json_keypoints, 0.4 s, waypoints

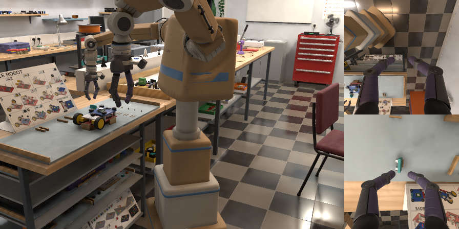R 408 -542 86, 4 5 -100, 64 76 6, 27, tips 0 -22 146, 0 21 146. L 309 308 301, 0 -1 -100, 63 78 0, 31, tips 0 24 146, 0 -23 147. Base. Camera 397 1305 588, -23 -92 -32, -97 24 2
{"right": {"points": [403.2, -548.3, 205.3, 392.8, -560.2, 84.0, 423.2, -524.1, 87.1], "thumb": [0.0, -22.4, 146.2], "index": [0.0, 21.5, 146.4]}, "left": {"points": [308.9, 308.5, 420.7, 324.7, 327.5, 300.6, 293.0, 288.1, 300.8], "thumb": [0.0, 23.9, 145.8], "index": [0.0, -23.3, 146.8]}, "base": [0.0, 0.0, 0.000]}

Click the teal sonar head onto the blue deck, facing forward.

{"right": {"points": [372.5, -580.9, 177.1, 380.2, -570.4, 55.4, 409.9, -535.9, 69.6], "thumb": [0.0, -22.6, 146.2], "index": [0.0, 21.8, 146.5]}, "left": {"points": [307.0, 306.8, 421.6, 323.1, 325.9, 301.5, 291.3, 286.2, 301.7], "index": [0.0, -23.7, 147.0]}, "base": [0.3, 0.1, 0.001]}
